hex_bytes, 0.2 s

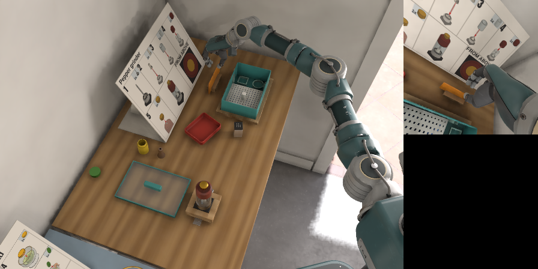R 50 1094 1071, -1 100 0, -93 -1 37, 20, tips 15 30 124, 24 65 125, 7 64 125, -10 40 67, -22 39 60. Base. Camera 1205, 0 82 57, 100 0 0

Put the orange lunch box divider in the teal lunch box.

80B7EF8AC800800800CAC800800800800800800800800800800800800800800800800800800
